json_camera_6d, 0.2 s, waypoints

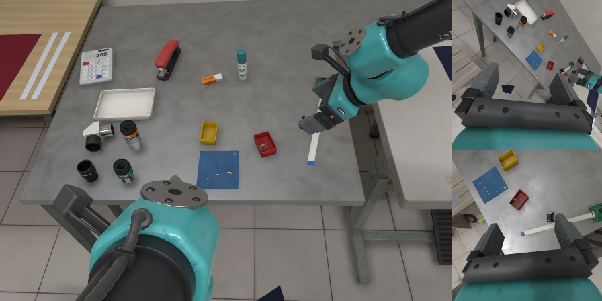R 192 -90 774, -53 25 81, 41 -76 50, 94. L -98 84 471, -22 -28 94, 78 -62 0, 94. Camera 735, -8 -59 -80
{"right": {"position": [0.192, -0.090, 0.774], "rotation": [-0.742, -0.599, -0.302, 0.412, -0.762, 0.501], "gripper": 0.094}, "left": {"position": [-0.098, 0.084, 0.471], "rotation": [-0.580, -0.734, -0.352, 0.785, -0.620, 0.001], "gripper": 0.094}}

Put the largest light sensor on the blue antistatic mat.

{"right": {"position": [0.164, -0.083, 0.794], "rotation": [-0.778, -0.505, -0.373, 0.226, -0.779, 0.585], "gripper": 0.094}, "left": {"position": [-0.098, 0.084, 0.471], "rotation": [-0.580, -0.735, -0.352, 0.785, -0.620, 0.001], "gripper": 0.094}}
